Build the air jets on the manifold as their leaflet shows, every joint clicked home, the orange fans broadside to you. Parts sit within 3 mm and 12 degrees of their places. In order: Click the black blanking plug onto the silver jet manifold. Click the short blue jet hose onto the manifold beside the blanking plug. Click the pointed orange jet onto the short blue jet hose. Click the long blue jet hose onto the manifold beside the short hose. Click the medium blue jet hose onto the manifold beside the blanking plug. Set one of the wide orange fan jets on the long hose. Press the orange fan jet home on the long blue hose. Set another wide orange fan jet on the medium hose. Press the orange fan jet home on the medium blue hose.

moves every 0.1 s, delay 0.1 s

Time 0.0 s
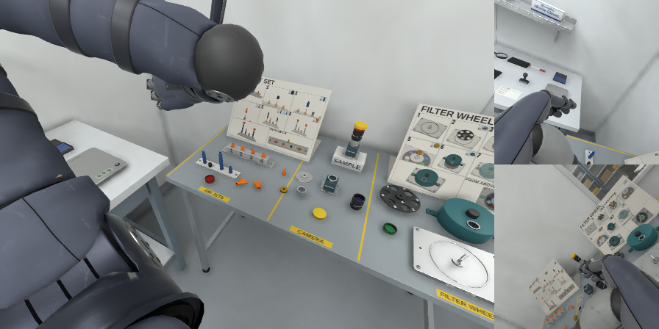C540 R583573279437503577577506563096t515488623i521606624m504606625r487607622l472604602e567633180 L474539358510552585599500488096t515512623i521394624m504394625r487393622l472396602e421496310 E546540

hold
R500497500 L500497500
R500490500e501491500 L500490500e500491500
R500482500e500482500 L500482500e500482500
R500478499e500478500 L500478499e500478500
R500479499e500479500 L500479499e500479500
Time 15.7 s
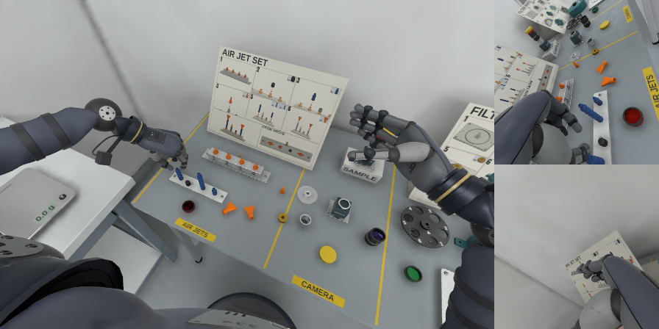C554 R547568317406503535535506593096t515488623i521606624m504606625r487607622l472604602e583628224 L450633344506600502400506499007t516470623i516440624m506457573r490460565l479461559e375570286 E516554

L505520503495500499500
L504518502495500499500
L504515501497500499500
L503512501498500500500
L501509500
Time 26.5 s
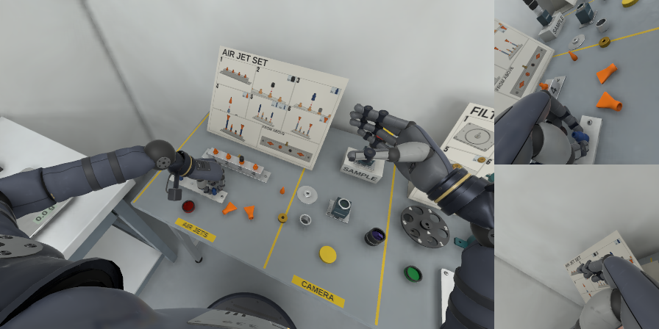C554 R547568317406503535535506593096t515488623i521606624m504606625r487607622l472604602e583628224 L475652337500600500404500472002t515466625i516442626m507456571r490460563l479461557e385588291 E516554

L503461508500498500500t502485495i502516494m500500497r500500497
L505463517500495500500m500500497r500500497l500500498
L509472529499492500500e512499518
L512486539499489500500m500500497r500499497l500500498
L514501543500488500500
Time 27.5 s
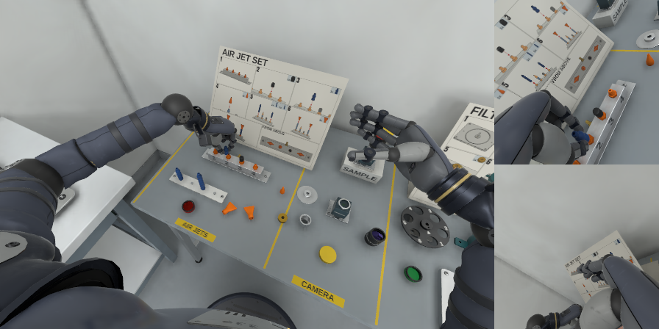C554 R547568317406503535535506593096t515488623i521606624m504606625r487607622l472604602e583628224 L484638366500600499416499445002t515466625i517442626m507455563r490459557l479459551e400591305 E516554

L500506502
hold
hold
hold
L500500500501500499500t503477491i503523490l500500501
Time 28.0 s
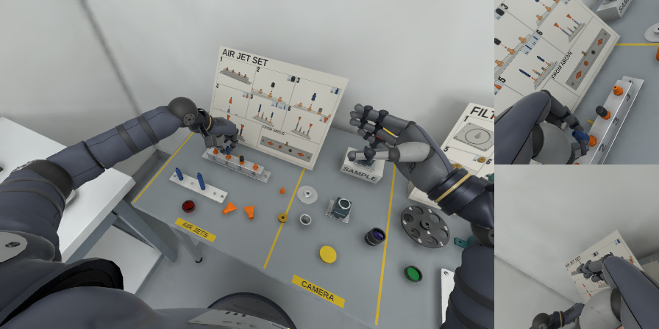C554 R547568317406503535535505593096t515488623i521606624m504606625r487607622l472604602e583628224 L484641368500600500417500444003t515466625i517442626m507455563r490457556l478458551e402593306 E516554

L500500500502500498500t504471487i505529485
L500501500503500498500i504530485
L499501500503500498500t505471487i503531484
L499501499502500498500t506470487i505530485
L500501499502500498500
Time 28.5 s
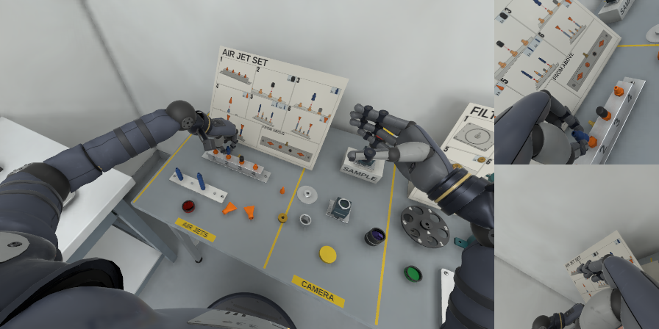C554 R547568317406503535535506593096t515488623i521606624m504606625r487607622l472604602e583628224 L484642368503600503417504444002t515465624i517442626m507455563r490457556l478458551e401593304 E516554

L500503500
L500506500
L500510499
L499513499
L499515499
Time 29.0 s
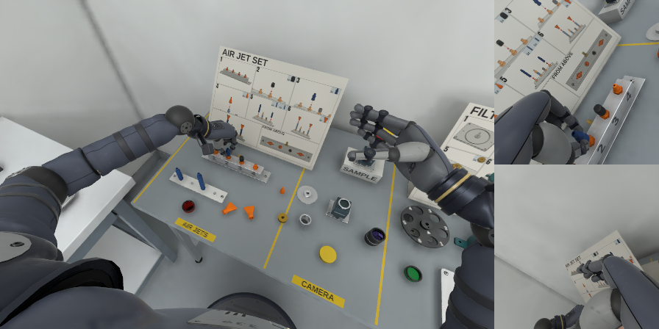C554 R547568317406503535535505593096t515488623i521606624m504606625r487607622l472604602e583628224 L484644368505600505417507444002t516466624i516443626m507455563r490457556l478458551e400594303 E516554

L498519499
L498520499t503470487l501500500
L498518500
L499512500
L499505500
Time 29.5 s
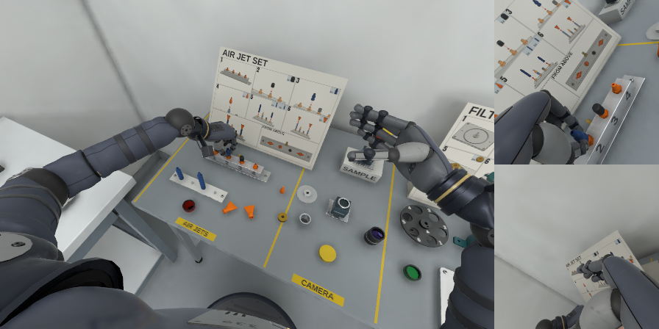C554 R547568317406503535535505593096t515488623i521606624m504606625r487607622l472604602e583628225 L484645369506600507418508444001t515465624i516442626m507455563r490457556l478458551e400595304 E516554

L500500501
L500496501
L500495501
hold
hold
